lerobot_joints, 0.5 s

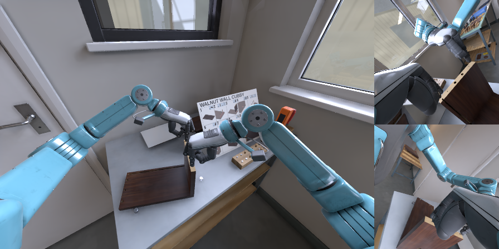R joints 74 9 -53 92 94 -78 -32, 422 92 978, -14 24 -96, -24 93 27, 0, tips 21 44 80, 17 48 124, 6 44 75. L joints 70 46 -44 96 104 -72 -35, 525 151 977, 0 -28 -96, -24 93 -27, 0, tips 21 -44 80, 18 -47 124, 6 -43 74. Torso joints 236. Base. Head 19 36. Camera 181 29 1306, 77 27 -58, 33 -95 0
{"right_j1.pos": 74.0, "right_j2.pos": 9.2, "right_j3.pos": -53.3, "right_j4.pos": 91.8, "right_j5.pos": 94.2, "right_j6.pos": -77.7, "right_j7.pos": -32.3, "right_grip.pos": 0, "right_thumb_x.pos": 21.3, "right_thumb_y.pos": 44.3, "right_thumb_z.pos": 80.1, "right_index_x.pos": 17.2, "right_index_y.pos": 47.6, "right_index_z.pos": 124.5, "right_middle_x.pos": 5.7, "right_middle_y.pos": 43.5, "right_middle_z.pos": 74.6, "left_j1.pos": 69.9, "left_j2.pos": 45.6, "left_j3.pos": -44.2, "left_j4.pos": 95.8, "left_j5.pos": 103.7, "left_j6.pos": -72.3, "left_j7.pos": -35.4, "left_grip.pos": 0, "left_thumb_x.pos": 21.3, "left_thumb_y.pos": -43.8, "left_thumb_z.pos": 80.3, "left_index_x.pos": 17.7, "left_index_y.pos": -47.4, "left_index_z.pos": 124.5, "left_middle_x.pos": 6.4, "left_middle_y.pos": -43.3, "left_middle_z.pos": 74.5, "t1.pos": 236.0, "forward.pos": 0.0, "left.pos": 0.0, "turn_left.pos": 0.0, "pan.pos": 19.0, "tilt.pos": 35.6}

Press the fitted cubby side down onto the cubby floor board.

{"right_j1.pos": 73.1, "right_j2.pos": 9.4, "right_j3.pos": -53.6, "right_j4.pos": 91.5, "right_j5.pos": 93.9, "right_j6.pos": -77.3, "right_j7.pos": -33.3, "right_grip.pos": 0, "right_thumb_x.pos": 21.6, "right_thumb_y.pos": 44.2, "right_thumb_z.pos": 80.6, "right_index_x.pos": 16.7, "right_index_y.pos": 47.5, "right_index_z.pos": 124.3, "right_middle_x.pos": 5.9, "right_middle_y.pos": 43.6, "right_middle_z.pos": 75.1, "left_j1.pos": 68.9, "left_j2.pos": 45.7, "left_j3.pos": -44.2, "left_j4.pos": 95.8, "left_j5.pos": 103.4, "left_j6.pos": -71.7, "left_j7.pos": -36.1, "left_grip.pos": 0, "left_thumb_x.pos": 21.9, "left_thumb_y.pos": -44.5, "left_thumb_z.pos": 80.9, "left_index_x.pos": 17.3, "left_index_y.pos": -47.6, "left_index_z.pos": 124.4, "left_middle_x.pos": 6.2, "left_middle_y.pos": -43.2, "left_middle_z.pos": 74.7, "t1.pos": 236.0, "forward.pos": -0.1, "left.pos": 0.2, "turn_left.pos": 0.0, "pan.pos": 18.9, "tilt.pos": 35.6}
